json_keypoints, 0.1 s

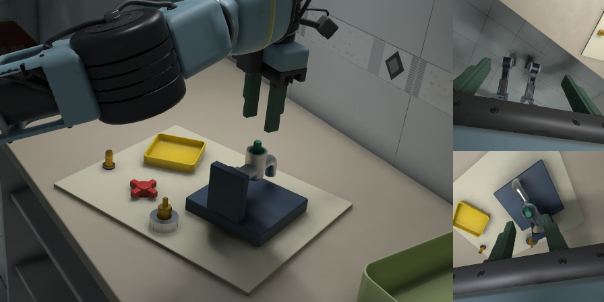R 570 -490 170, 0 0 -100, -33 -94 0, 42. L 427 7 290, 0 0 -100, 0 -100 0, 110. Base. Camera -211 -945 603, 73 48 -48, 59 -80 10
{"right": {"points": [569.6, -490.0, 290.4, 579.9, -461.1, 170.3, 559.5, -519.3, 170.4]}, "left": {"points": [426.6, 6.7, 410.2, 426.7, -58.4, 290.2, 426.6, 71.6, 290.1]}, "base": [0.0, 0.0, 0.000]}

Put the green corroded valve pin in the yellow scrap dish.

{"right": {"points": [569.1, -490.9, 284.4, 577.7, -466.7, 164.3, 560.6, -515.4, 164.4]}, "left": {"points": [426.9, 6.8, 409.9, 427.0, -58.3, 290.0, 426.9, 71.7, 289.9]}, "base": [-0.1, -0.1, 0.000]}
